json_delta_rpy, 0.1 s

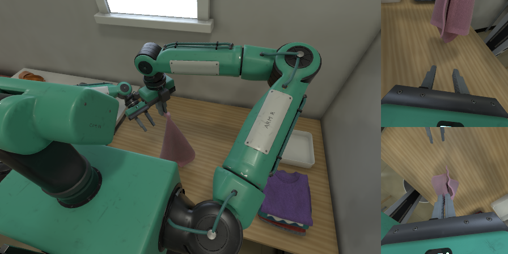R 422 10 357, 0 -1 -100, 86 -51 1, 4. L 505 153 130, -39 -66 -64, -86 51 0, 38. Base. Camera -28 -255 871, 60 22 -77, 28 -96 -5

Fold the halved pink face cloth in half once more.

{"right": {"grip": 0.00}, "left": {"position": {"x": 0.4, "y": -0.1, "z": 0.2}}}
